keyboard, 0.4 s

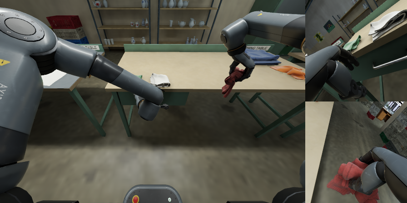R 442 291 479, 5 100 6, 88 -1 -48, 15, tips 17 30 124, 25 62 125, 6 61 125, -13 55 121. L -57 447 434, -12 91 39, 33 41 -85, 54, tips 17 -12 123, 27 -82 125, 6 -82 125, -16 -82 121. Base. Head 0 45. Camera 1238, 0 71 71, 100 0 0

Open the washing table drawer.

R> x15 L> d42 f42 w32 i4 e11 j2 x1
